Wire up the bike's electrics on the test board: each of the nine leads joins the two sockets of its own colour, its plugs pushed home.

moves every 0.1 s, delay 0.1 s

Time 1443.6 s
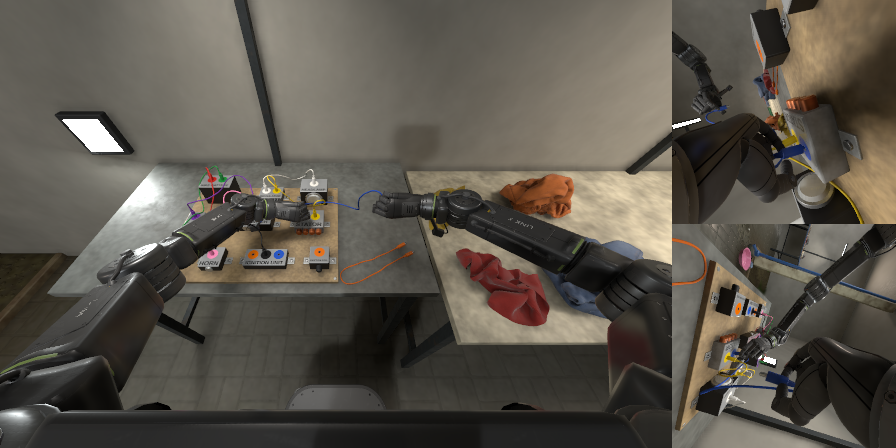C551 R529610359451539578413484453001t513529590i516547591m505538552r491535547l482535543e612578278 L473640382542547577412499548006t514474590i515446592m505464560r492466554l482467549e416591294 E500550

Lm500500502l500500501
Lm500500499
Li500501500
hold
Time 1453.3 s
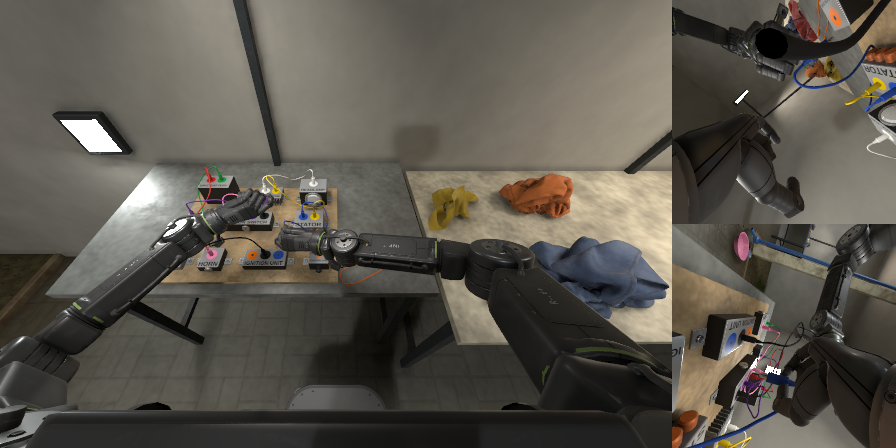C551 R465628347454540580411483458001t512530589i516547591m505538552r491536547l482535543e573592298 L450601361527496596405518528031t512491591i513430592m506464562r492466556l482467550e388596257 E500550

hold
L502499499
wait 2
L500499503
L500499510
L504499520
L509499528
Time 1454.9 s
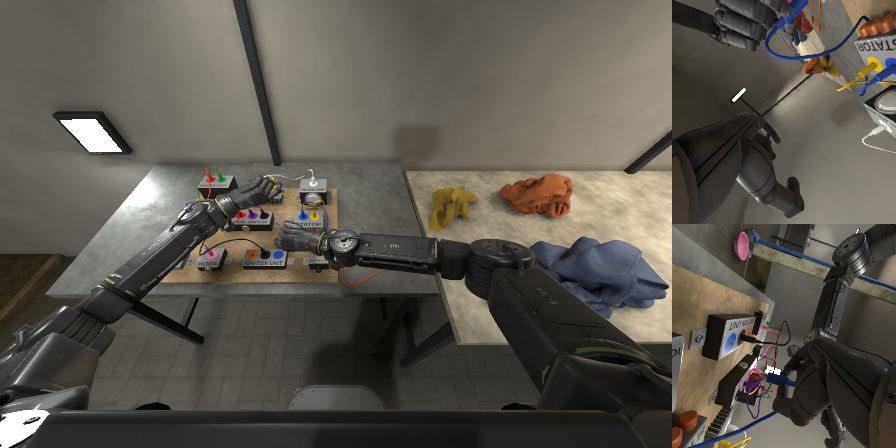C551 R465628347454540580411483458001t513530590i516547591m505538552r491536547l482535543e573592298 L454601373527496596405517528031t512491591i513430592m506464562r492466556l482467550e395597268 E500550

L501492499
L501482499
L501468499
L501458499
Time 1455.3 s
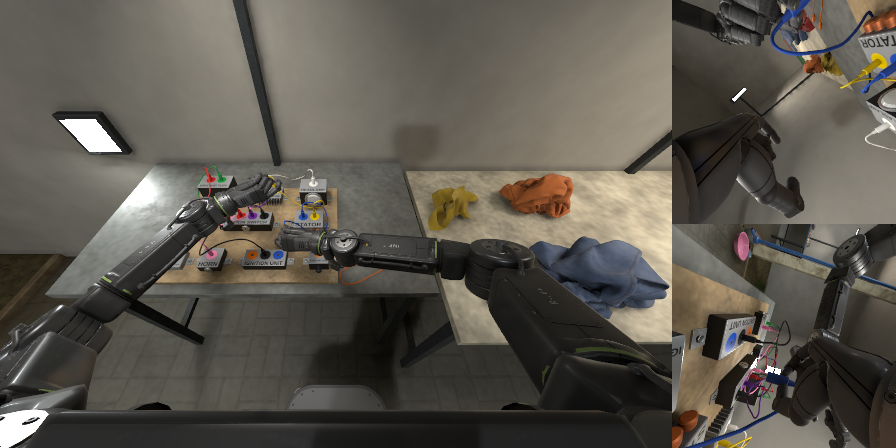C551 R465628346454540580411483458001t513530590i516547591m505538552r491536547l482535543e573592298 L454597373527496596405517527031t512491591i513430592m506464562r492466556l482467550e393595268 E500550

L501450499
L501449499
L501456499
L501466498
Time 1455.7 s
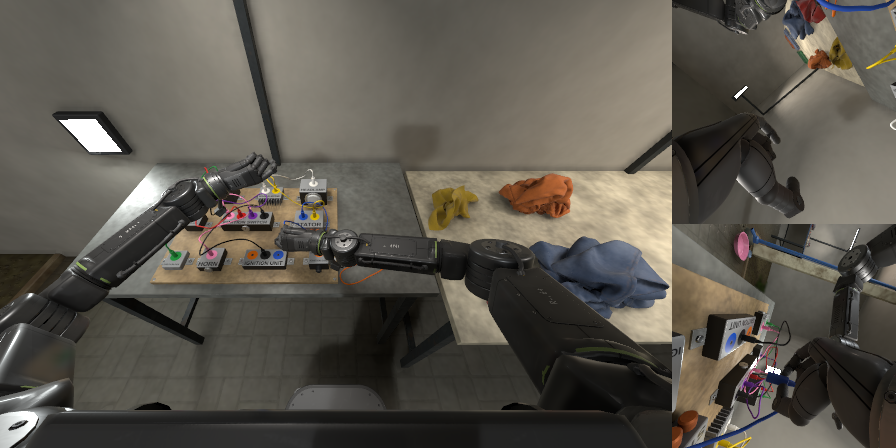C551 R465628347454540580411483458001t513530590i516547591m505538552r491536547l482535543e573592298 L454581373527496596405517527031t512491591i513430592m506464562r492466556l482467550e388586270 E500550

L501479498
hold
hold
hold
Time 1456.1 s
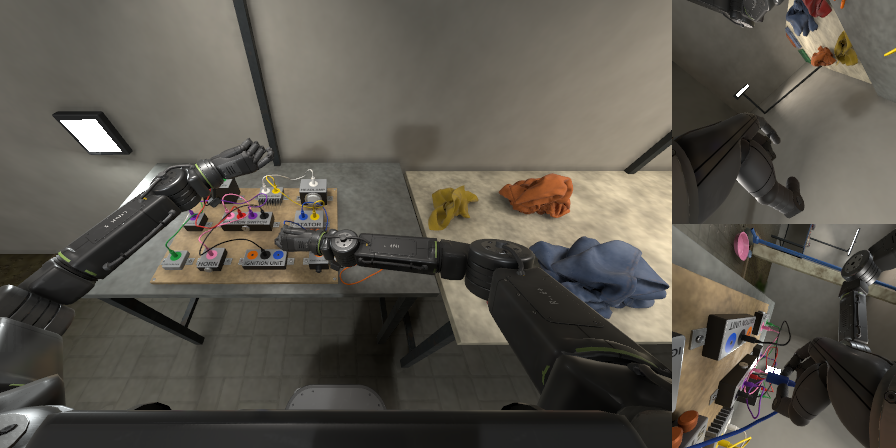C551 R465628346454540580411483458001t513530590i516547591m505538552r491536547l482535543e573592298 L454576373527496596405517528031t512491591i513430592m506464562r492466556l482467550e387583271 E500550

hold
R495497498 L500497496498500501500t501495499i500505499
R489496496 L498496492496500503500t502490499i501511500
R479502494501501500500 L494498485493499505500t501490499i501511500
R473511492 L488503477490498507500t501490500i501512500
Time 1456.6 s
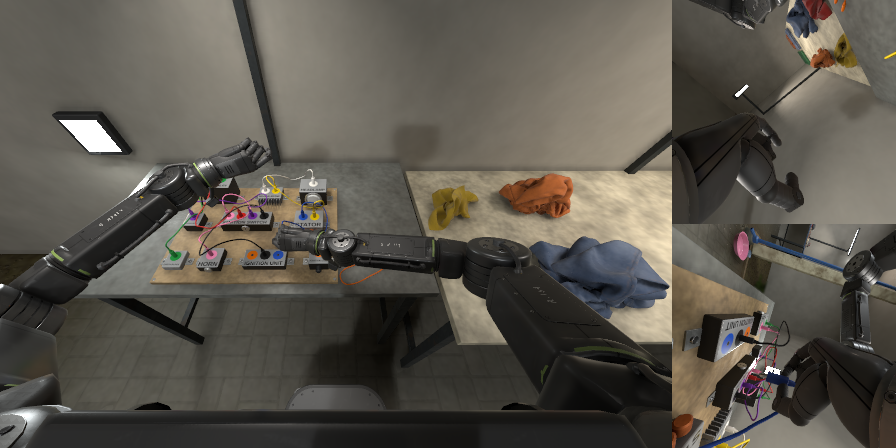C551 R462627346455539580411483458001t513530590i516547591m505538552r491536547l482535543e570591299 L453576371527500596405516527019t514483591i514439592m506464562r492466556l482467550e385580269 E500550

R476519492501501499500 L483510466486498508500t501493500i501505500
R483521494 L478516459484497510500i501505500
R492519496 L477522454483497510500t500496500
R498515498 L477526453483498510500t499503499i501506498r500500499
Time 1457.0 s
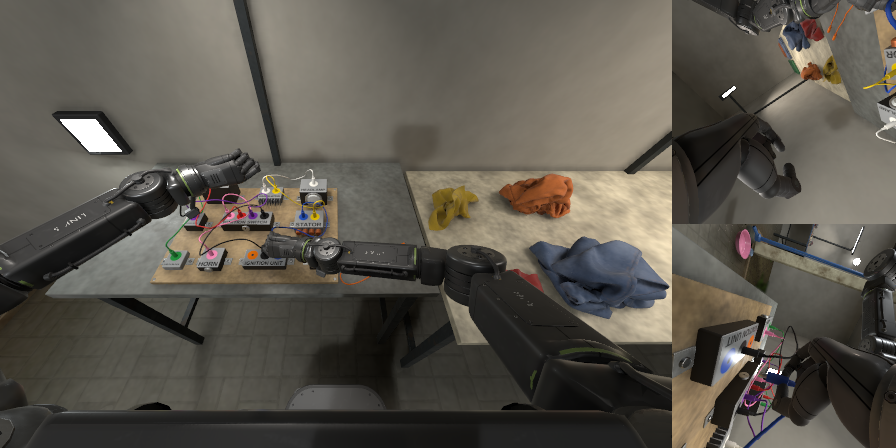C551 R455634344456539581410484458001t513530590i516547591m505538552r491536547l482535543e563597296 L446581360523519596403510521008t515476591i515446592m506464562r492466556l482467550e377567260 E500550

R501509499 L477531455483498509500t500503500i500501500r501500500
L478534458483498509500t500500499r501500500
L481535464484498508500t501493498i501505498m500500499r500500499l500500499
R501500499 L485533471485498507500t500499500i499499500m500500501r499500500l500500501
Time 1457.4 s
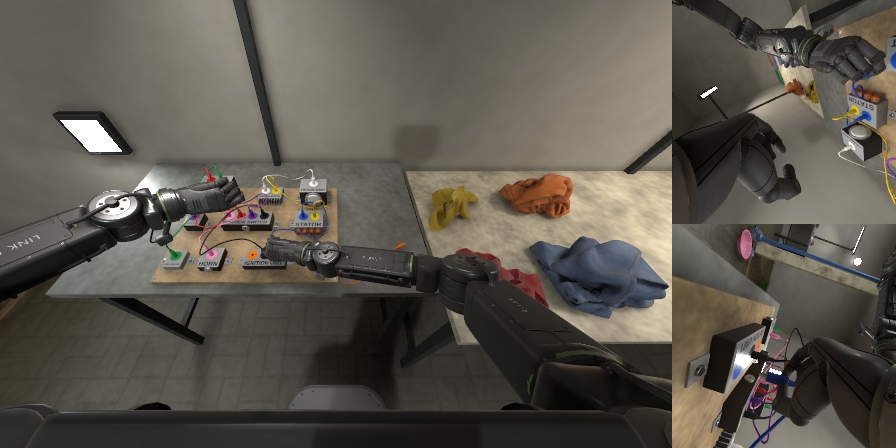C551 R455636345456539581410484458001t513530590i516547591m505538552r491536547l482535543e562600295 L439592346518538591402504517007t514475590i515449591m506463562r492466555l482467550e372558249 E500550

L490528479488499506500t500499501l500500501
L494521487491499504500t500501501i499496501m500500501
L498512492
hold
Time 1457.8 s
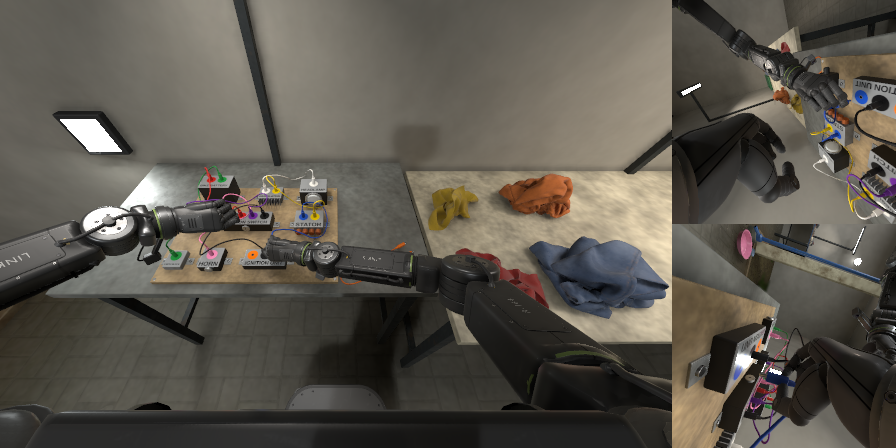C551 R455636344456539581410484458001t513530590i516547591m505538552r491536547l482535543e562600295 L436601341514549586401501516006t515474590i515447591m506464563r491466555l482467551e372557246 E500550

L501501498499500501500
L501500499l500500499
hold
hold
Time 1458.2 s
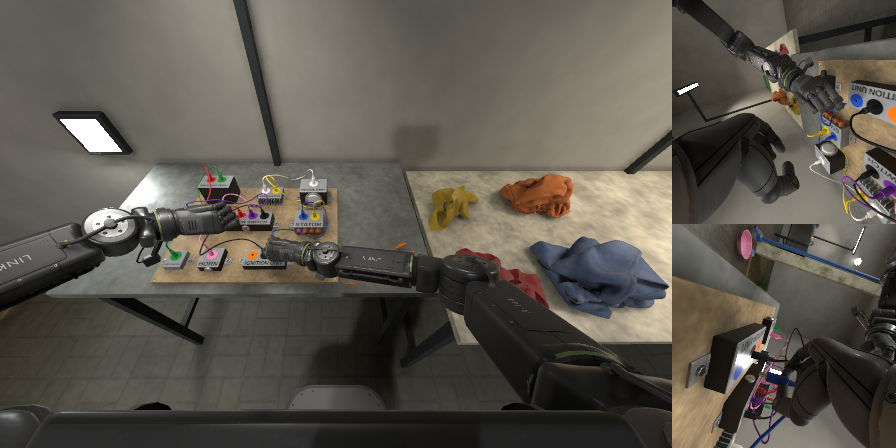C551 R455636344456539581410484458001t513530590i516547591m505538552r491536547l482535543e562600295 L436601340514550586401500516007t515475590i515447591m506464563r491466555l482467550e372557246 E500550

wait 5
R501503499499503502500
R501507499498507504500
R501510499497509506500
R501511499497510506500
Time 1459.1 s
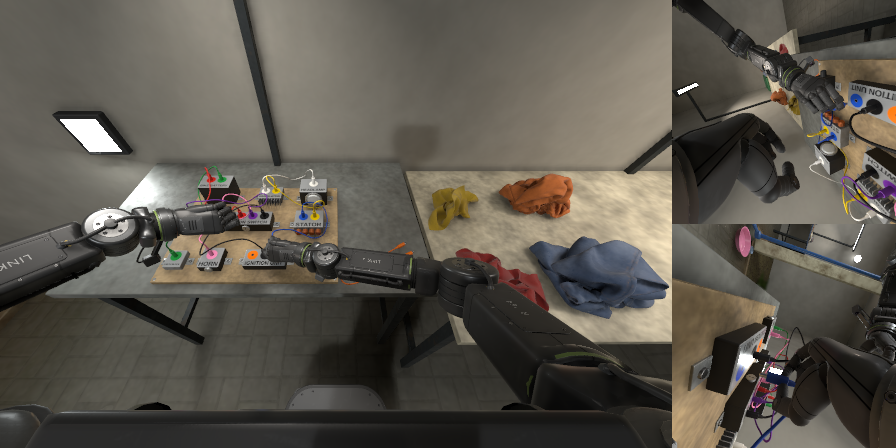C551 R455638344458539582409482462001t513530590i516547591m505538552r491536547l482535543e561604291 L436601340514550586401500516007t515475590i515447591m506464563r491466555l482467550e372557246 E500550

R501510499
R501509499499504502500
hold
hold
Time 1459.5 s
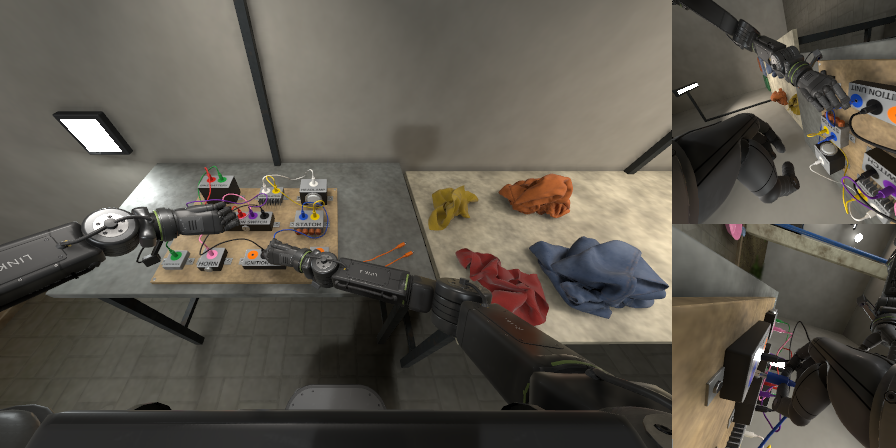C551 R455641345462540584408477470001t513530590i516547591m505538552r491536547l482535543e559609286 L436601340514550586401500516007t515475590i515447591m506464563r491466555l482467550e372557246 E500550

hold
hold
R501500499
hold
R501502499
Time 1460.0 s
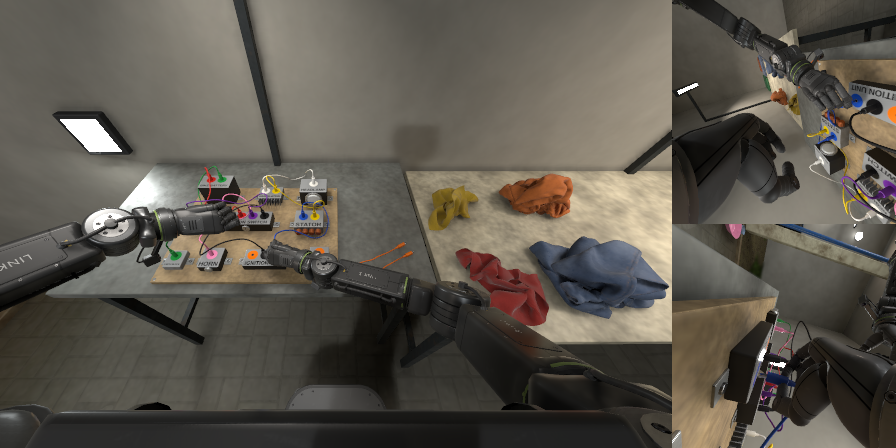C551 R455642345463540584408477470001t513530590i516547591m505538552r491536547l482535543e559610286 L436601340514550586401500516007t515475590i515447591m506464563r491466555l482467550e372557246 E500550

R502503499
R502504499
R501505499
R501505499
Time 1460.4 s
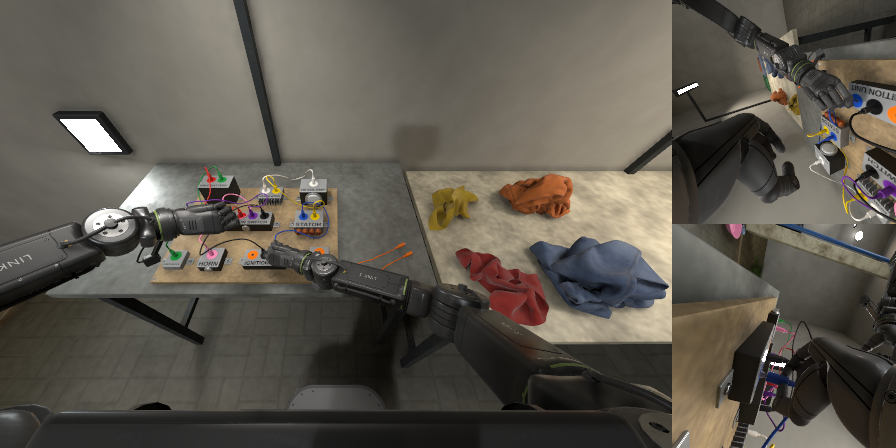C551 R455643345463540584408477470001t513530590i516547591m505538552r491536547l482535543e559611285 L436601340514550586401500516007t515475590i515447591m506464563r491466555l482467550e372557246 E500550

R501506499
Rt505514493i503485491
R501504500
hold
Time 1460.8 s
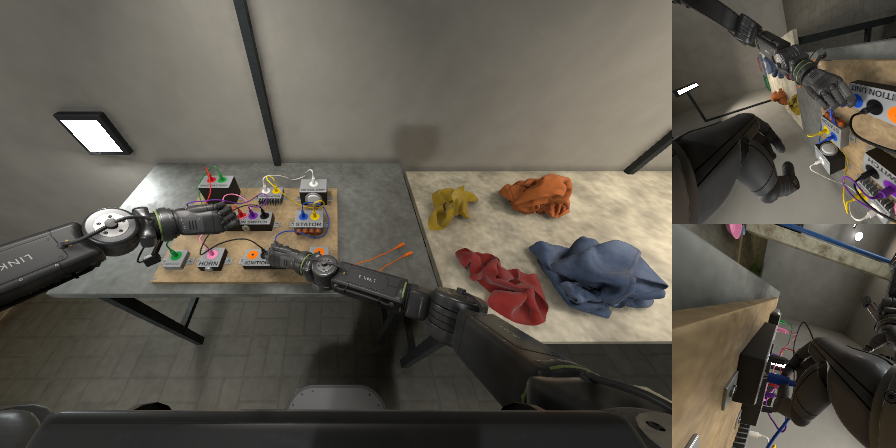C551 R455644345463540584408476470001t512530589i516548591m505538552r491536547l482535543e558612284 L435601341514550586401500516007t515475590i515447591m506464563r491466555l482467550e372557247 E500550

hold
R501503500t506517490i504483488
R501504500t507523485i505479483
R501505500t507524484i506478482
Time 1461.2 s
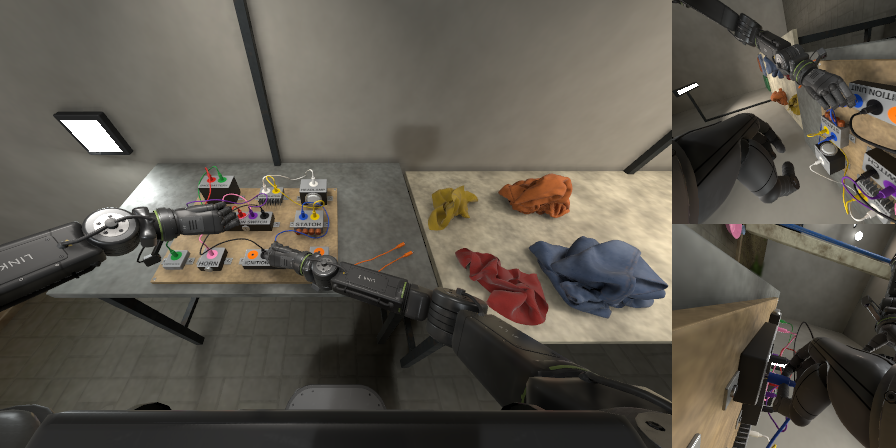C551 R455644345463540584408476470000t512530589i516547590m505538552r491536547l482535543e557612284 L435601341514550586401500516007t515475590i515447591m506464563r491466555l482467550e372557247 E500550

R501507500
R502508500
R502508500i506477482
R503507500
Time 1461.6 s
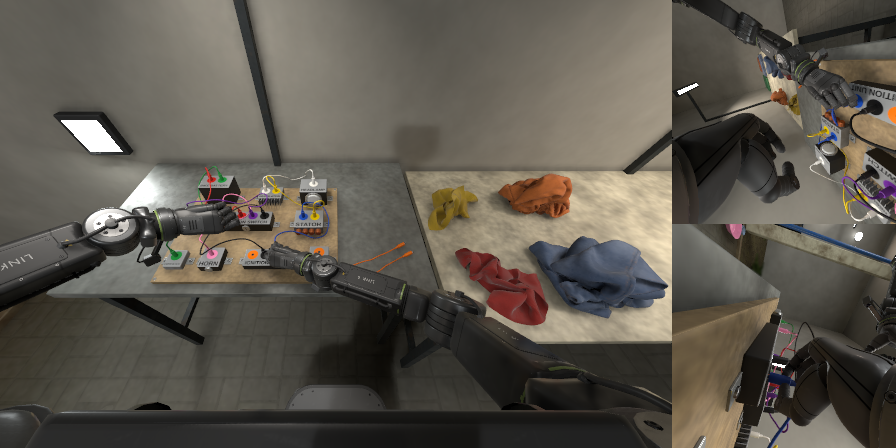C551 R455645345462540584408476470000t511531589i516548590m505538552r491536547l482535543e557613283 L435601341514550586401500516007t515475590i515447591m506464563r491466555l482467550e372557247 E500550

R503505500
hold
hold
R502501500t508522486i505478484
R501499499t507518490i504481488l500500499
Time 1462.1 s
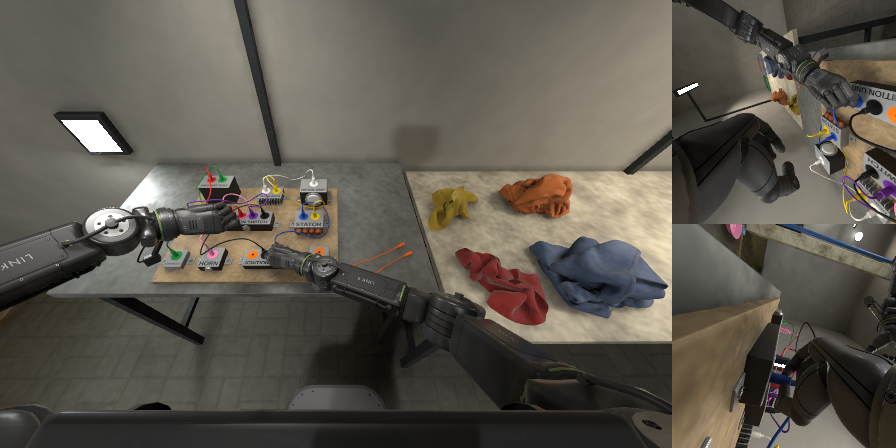C551 R455646346462540584408476470000t511531589i516548590m505538552r491536547l482535543e557613283 L436601341514550586401500516007t515475590i515447591m506464563r491466555l482467550e372557247 E500550

R501497499t507513493i503485491r500501499
R501496499t506509496i502489494
R501495500t505507497i501491495
R501495499t504506498i501492496
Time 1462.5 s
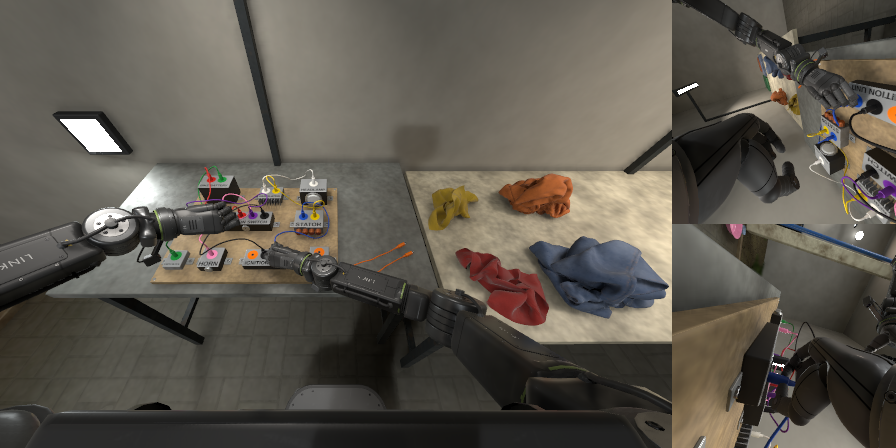C551 R455645345463540584407477470001t514529590i515548591m505538552r491537546l481535542e558612284 L436601341514550586401500516007t515475590i515447591m506464563r491466555l482467550e372557246 E500550

Rt503506498i501494497
R502496499t503506498
Rt502505498i501495498l500500501
Ri501496498r500499501
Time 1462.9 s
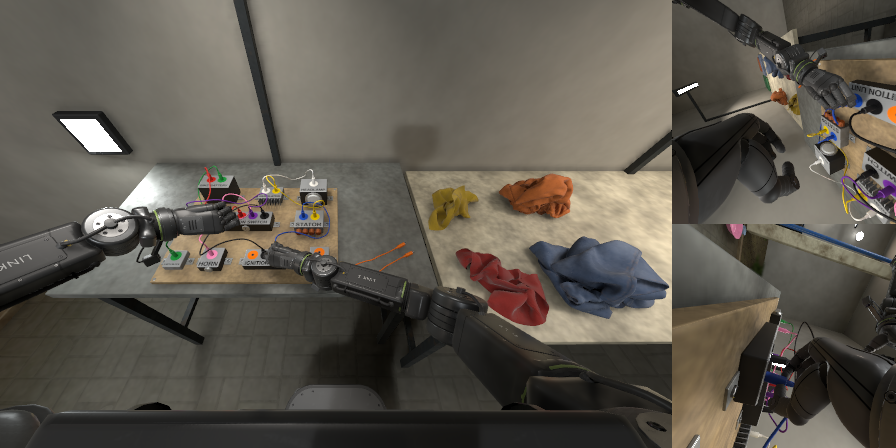C551 R455644345463540584408477470003t515528591i516548591m505538552r491537546l481535542e558611284 L436601340514550586401500516007t515475590i515447591m506464563r491466555l482467550e372557246 E500550

Rt501505498m500499501
hold
Rt500502499i500498499
Rt499500500i500499500m500501499r500501499
R501498499t500499500i500501500m500501499
Rt500498500i500501500
Rt500498500i500502500
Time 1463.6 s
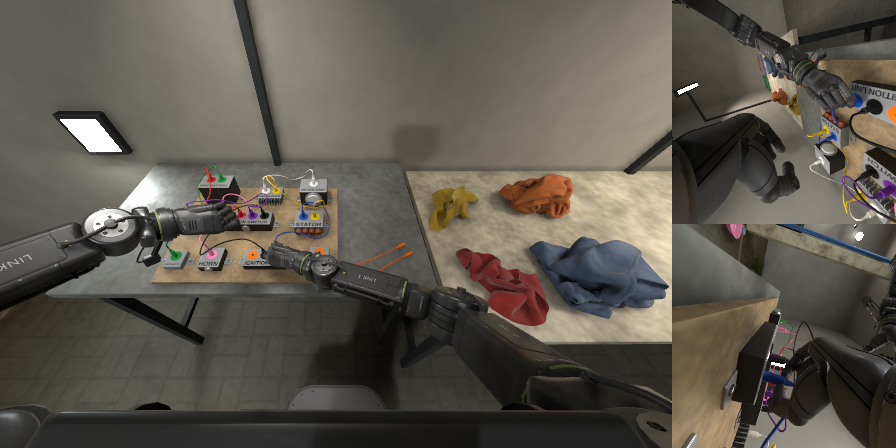C551 R455644345463539584408477470005t516526591i516550592m505538552r491537547l481535543e558611284 L436601340514550586401500516007t515475590i515447591m506464563r491466555l482467550e372557246 E500550

Rt500497500i500503500
Rt499492500i499510499m500499504r500499501l501499502
Rt498488499i498514499m500499505r500498505l500499503
Rt497486501i497517500m500500505r500497505l501498504
Rt498490500m500500505r500499505l500499502
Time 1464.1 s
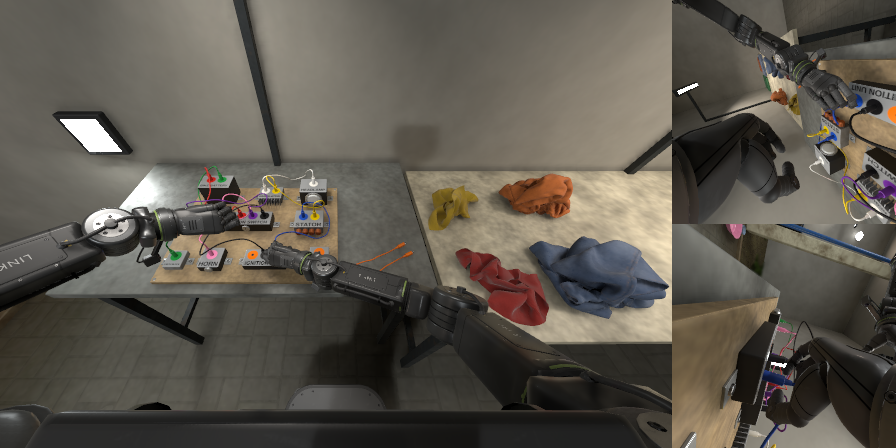C551 R455644345463540584408477470020t514517591i514561591m505537556r492535550l481534545e558611284 L436601340514550586401500516007t515475590i515447591m506464563r491466555l482467550e372557246 E500550

Ri499506500m500500504l501498503
Rm500499504r500501503
Rr500500502
Rl500500501
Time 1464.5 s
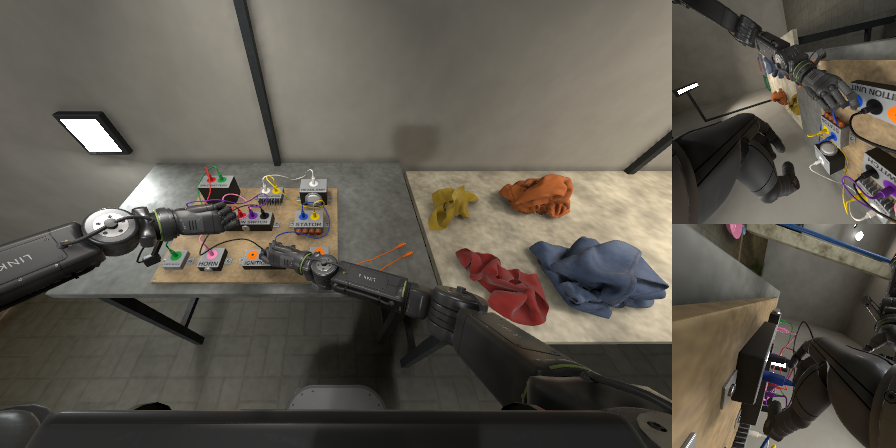C551 R455644345463540584408477470032t513509591i513570592m505537561r492535554l482532548e558611284 L436601340514550586401500516007t515475590i515447591m506464563r491466555l482467550e372557246 E500550

R503495497
R507489492r500499501e512491510
R514479488l500501501e524481518
R524471486500501499500
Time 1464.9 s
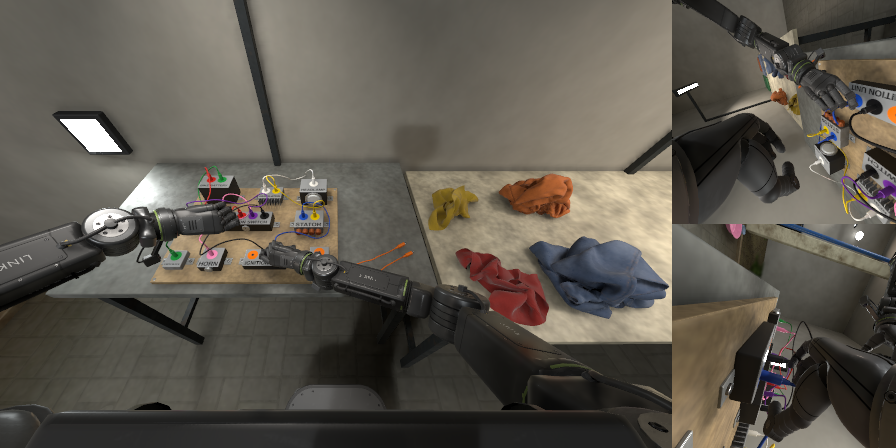C551 R456642344463540584408477470032t513509591i513570591m505537562r492534555l482532549e562609287 L436601340514550586401500516007t515475590i515447591m506464563r491466555l482467550e372557246 E500550

R535464487500502498500
R546461489499503496500
R555461491499503496500
R561462493499502496500
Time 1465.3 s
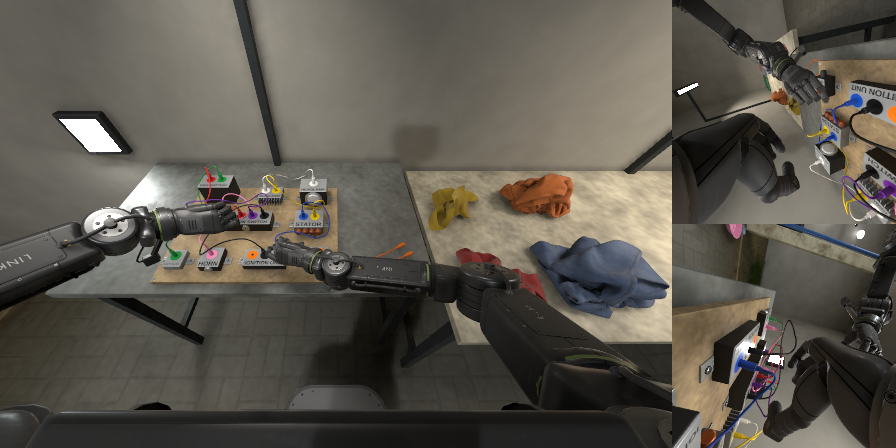C551 R467630340466541585406479472032t513509591i513570591m505537562r492533555l482533550e577596294 L436601340514550586401500516007t515475590i515447591m506464563r491466555l482467550e372557246 E500550

R565465496499502496500
R567468497500502496500e557455490
R568471499500502496500
R569474499500503496500
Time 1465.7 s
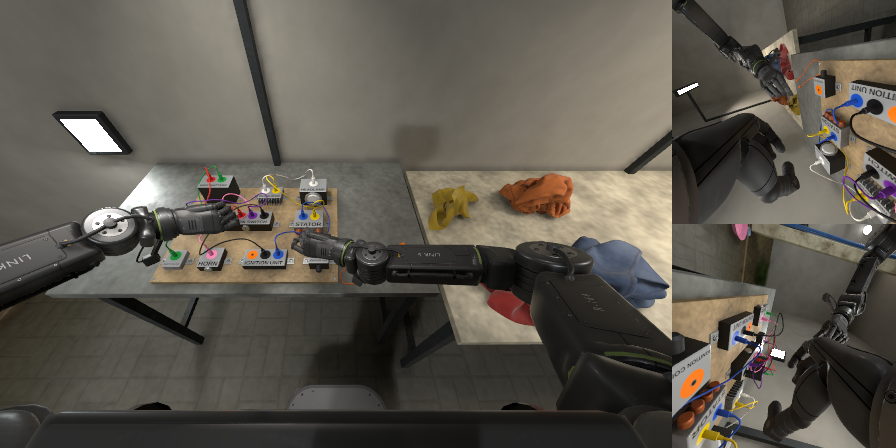C551 R488619339470543585405483475032t513509591i513570591m505537562r492533555l482533550e596581291 L435601340514550586401500516007t515475590i515447591m506464563r491466555l482467550e372557246 E500550

R570477499499503496500
R571478500499503496500
R571480500499502496500
R571481501499502496500
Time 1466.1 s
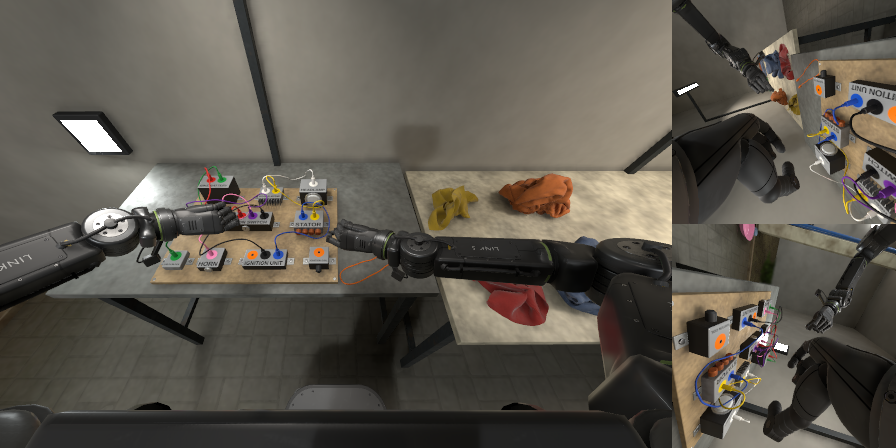C551 R511612339474545586403488478032t513509591i513570591m505537562r492533555l482533550e613569280 L435601340514550586401500516007t515475590i515447591m506464563r491466555l482467550e372557246 E500550

R572482501499502496500
R572483501499503496500
R572485501499503496500
R572486501499503496500
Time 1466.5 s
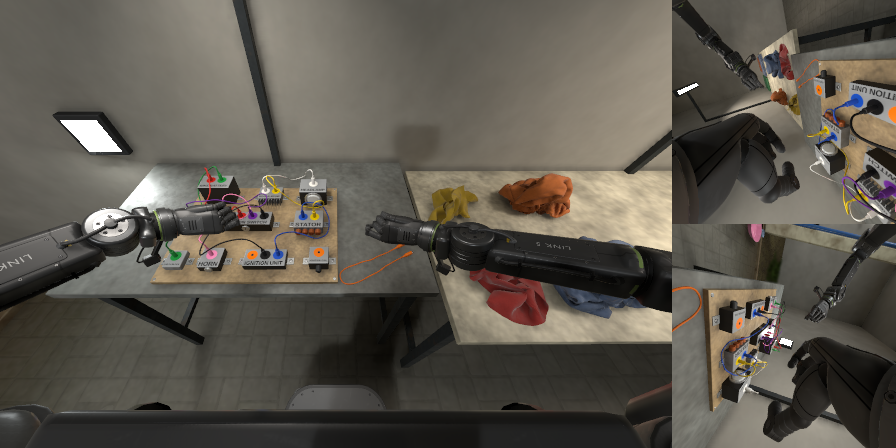C551 R534607339479547586402492480032t513509591i513570591m505537562r492533555l482533550e623559264 L435601340514550586401500516007t515475590i515447591m506464563r491466555l482467550e371557246 E500550

R569487501499503496500
R562488501499503496500e511484462
R551491501499503496500e508494467
R540493501499503496500
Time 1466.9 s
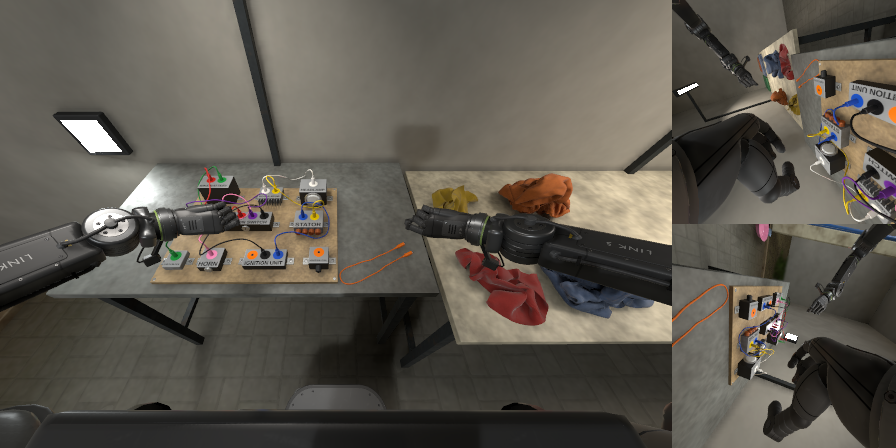C551 R556602340483548586402496483032t513509591i513570591m505537562r492533555l482533550e628552251 L435601341514550586401500516007t515475590i515447591m506464563r491466555l482467550e371557246 E500550

R527496500499502496500
R515497500
hold
hold
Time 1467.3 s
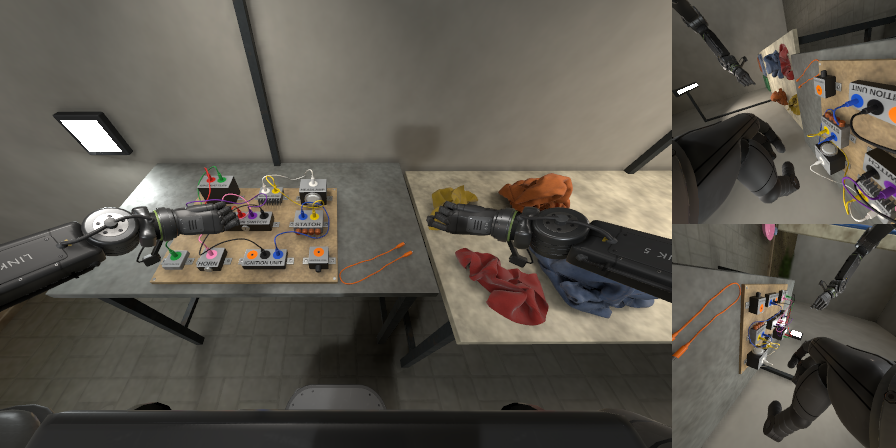C551 R565601340487550586401499485032t513509591i513570591m505537562r492533555l482533550e629553247 L435601341514550586401500516007t515475590i515447591m506464563r491466555l482467550e371557246 E500550

hold
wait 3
R499499499
hold
hold
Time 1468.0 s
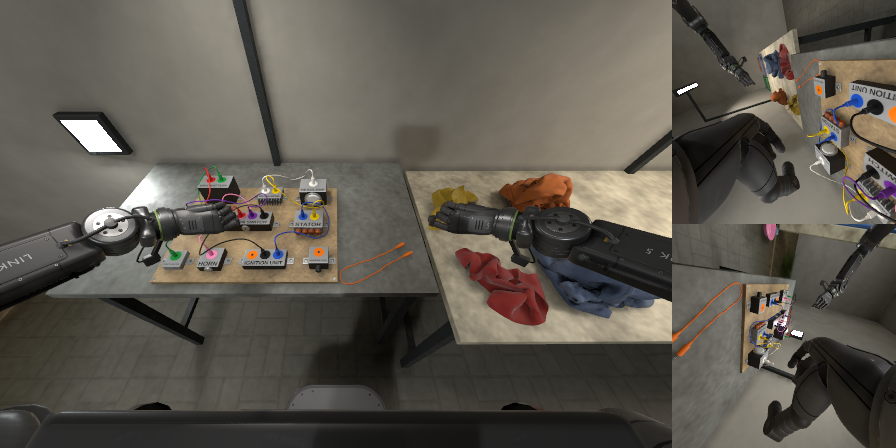C551 R565601340487550586401500485032t513509591i513570591m505537562r492533555l482533550e629553247 L435601341514550586401500516007t515475590i515447591m506464563r491466555l482467550e371557246 E500550

hold
B500499500
B500492500
B499479500
B499463500
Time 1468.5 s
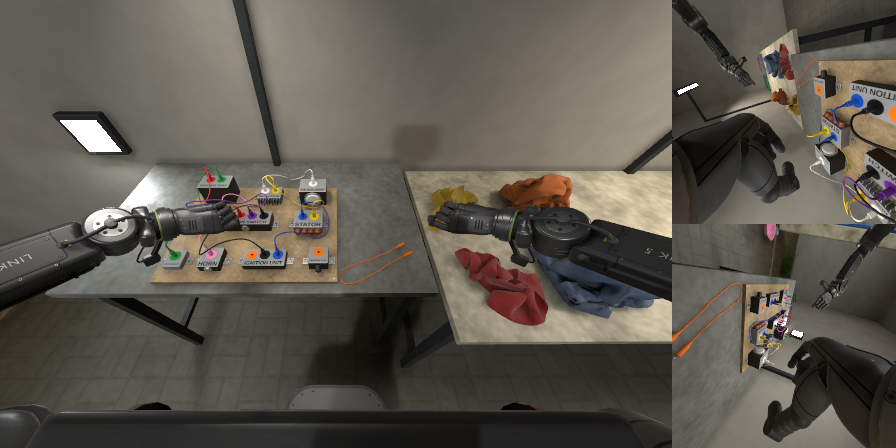C551 R565601340487550586401500485032t513509591i513570591m505537562r492533555l482533550e632553247 L436602341514550586401501516007t515475590i515447591m506464563r491466555l482467550e375557246 E500550

B499452499
B499445499
B499444499
B499449499
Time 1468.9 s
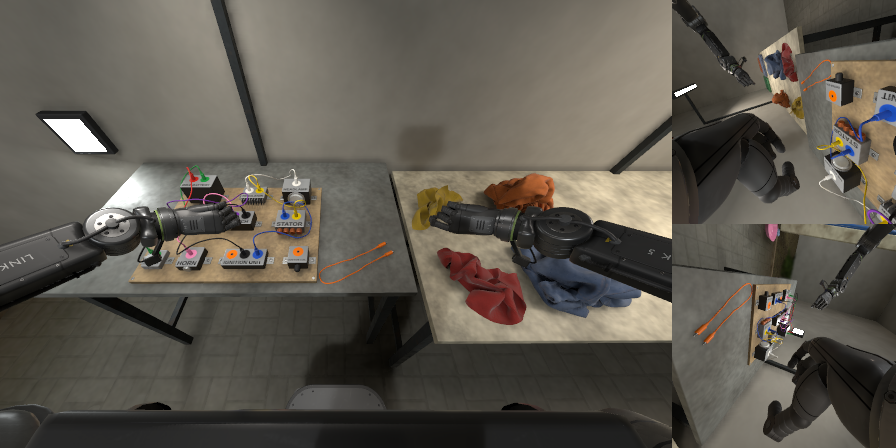C551 R565601340487550586401499486032t513509591i513570591m505537562r492533555l482533550e631553247 L436601341514550586401500516007t515475590i515447591m506464563r491466555l482467550e374557246 E500550

B499459499
B499472500
B500487500
hold
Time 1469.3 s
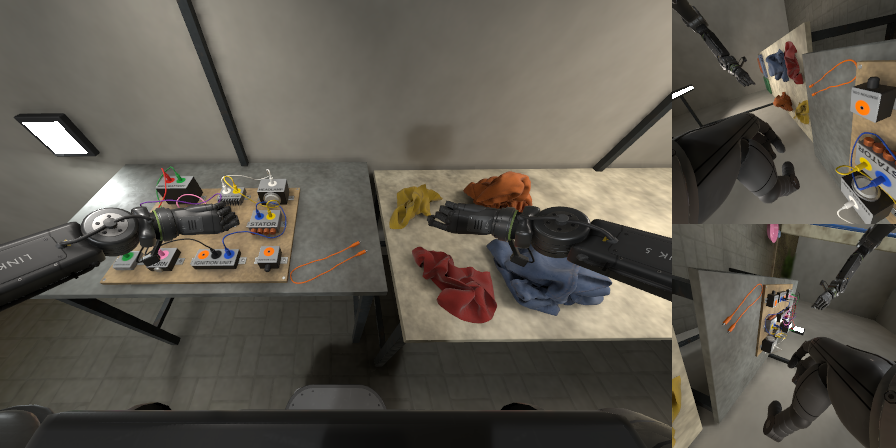C551 R564601340487550586401499485032t513509591i513570591m505537562r492533555l482533550e627552247 L434601341513550586401500516007t515475590i515447591m506464563r491466555l482467550e369557246 E500550

L495501499
hold
hold
hold
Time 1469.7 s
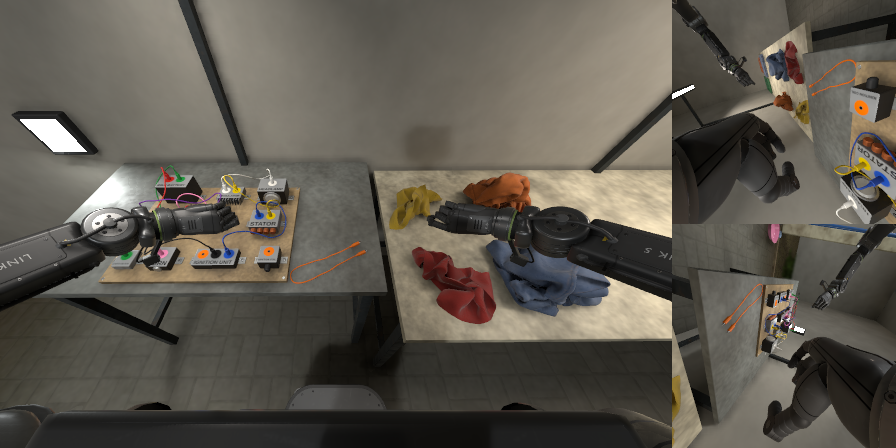C551 R565601340487550586401500485032t513509591i513570591m505537562r492533555l482533550e630553247 L436602341514550586401500516007t515475590i515447591m506464563r491466555l482467550e372557246 E500550

hold
hold
hold
L499494499
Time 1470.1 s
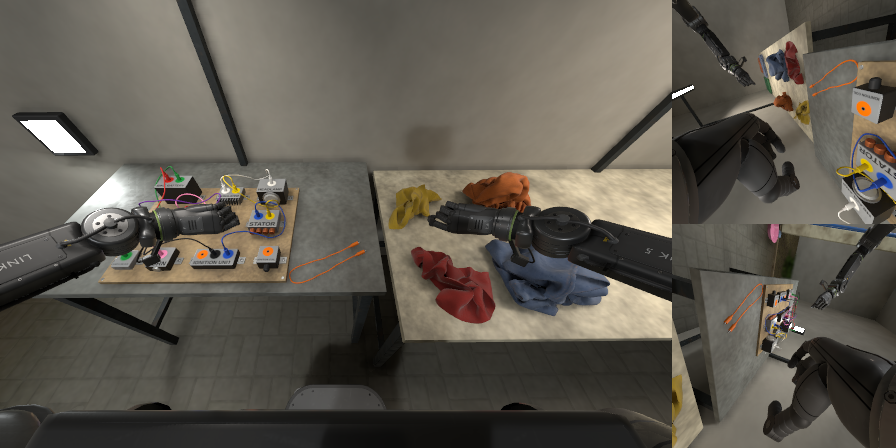C551 R565601340487550586401500485032t513509591i513570591m505537562r492533555l482533550e628553247 L435601341514550586401500516007t515475590i515447591m506464563r491466555l482467550e371557246 E500550

L500488499
L500479499
L500474499
L500475499
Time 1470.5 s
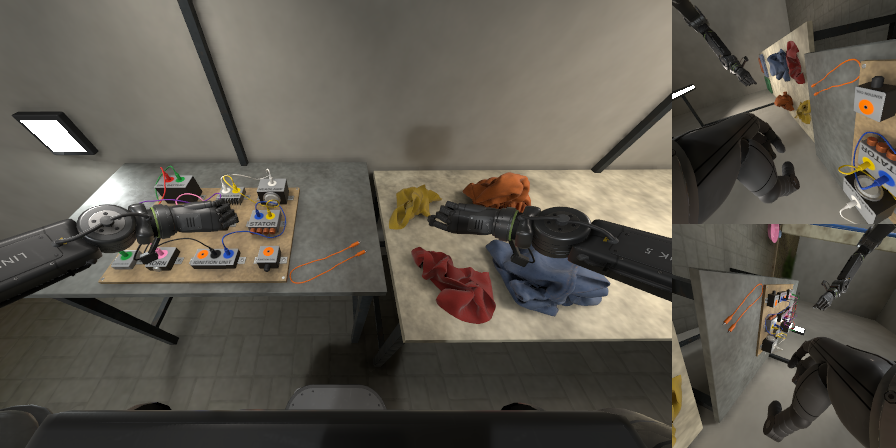C551 R565601340487550586401500485032t513509591i513570591m505537562r492533555l482533550e629553247 L435597341514550586401500516007t515475590i515447591m506464563r491466555l482467550e371556245 E500550

L500480499
L500488499
hold
L500497499
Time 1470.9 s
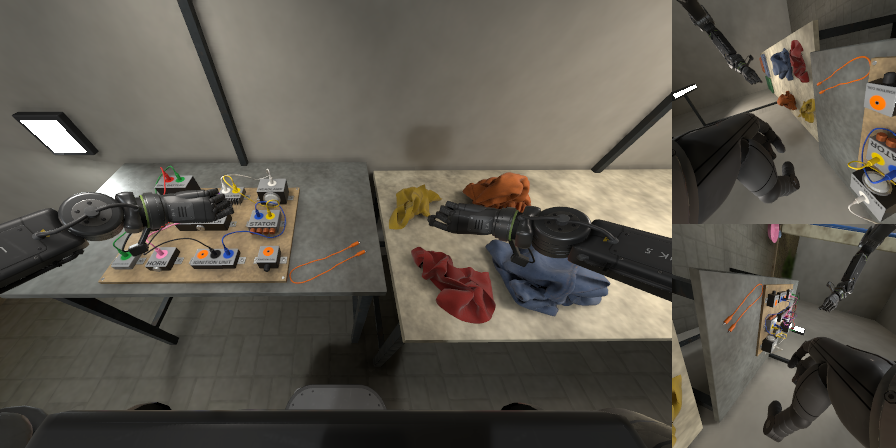C551 R565601340487550586401500485032t513509591i513570591m505537562r492533555l482533550e629553247 L435591341514550585401500516007t515475590i515447591m506464563r491466555l482467550e371555244 E500550

hold
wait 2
L502499499500500499500
L508495503499498494500
L521489510496496484500
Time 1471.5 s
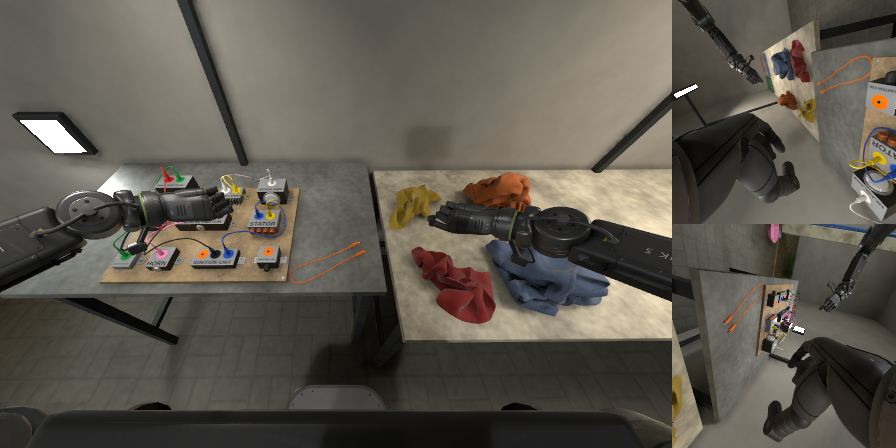C551 R565601340487550586401500485032t513509591i513570591m505537562r492533555l482533550e629553247 L435591341514550585401501516007t515475590i515447591m506464563r491466555l482467550e371555245 E500550

L537480519491492471500
L553471528485489459500e510513544
L567464534477486449500e516512556
L579459538469484442500e525507569
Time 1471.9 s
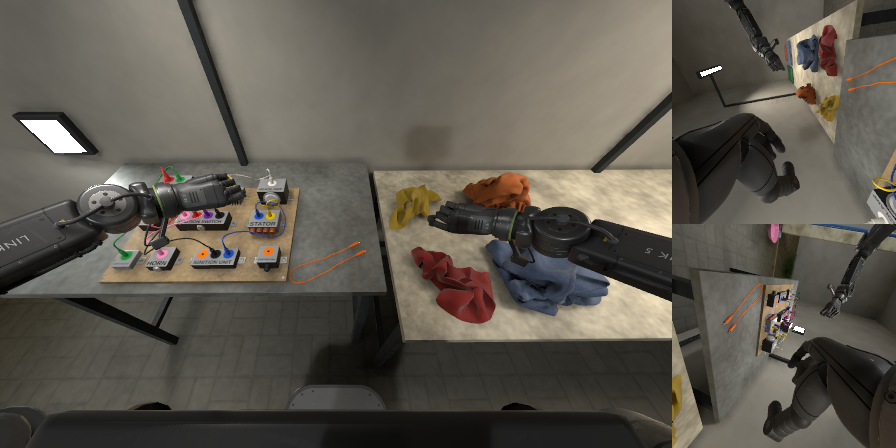C551 R565601340487550586401500485032t513509591i513570591m505537562r492533555l482533550e629553247 L448584347524553581406534505007t515475590i515447591m506464563r491466555l482467550e374559257 E500550

L588460538459482439500
L594468535450481440500
L597481528442479446500e557485582
Re500500501 L598496517438476455500e567474577
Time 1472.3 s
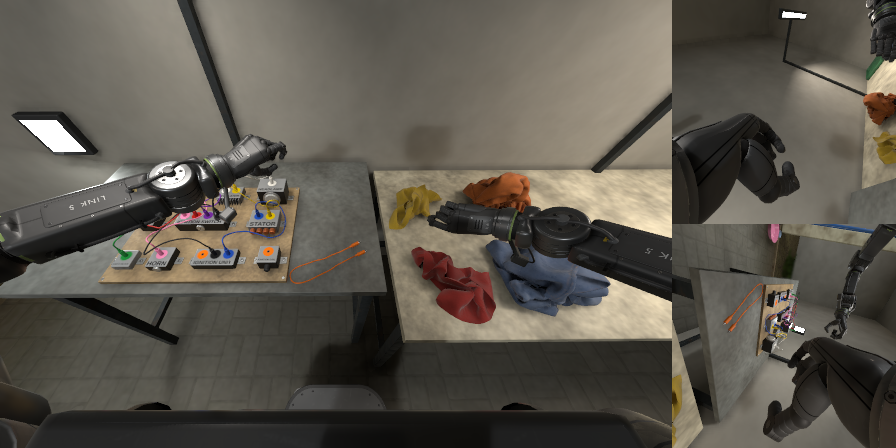C551 R565601340487550586401500485032t513509591i513570591m505537562r492533555l482533550e629553247 L477573359550563560450577461007t515475590i515447591m506464563r491466555l482467550e387558282 E500550

L593511504437472467500e575462569
L581525490440468480500e582453558
L564534478446465492500e582449544
L544538470455463502500e581448531
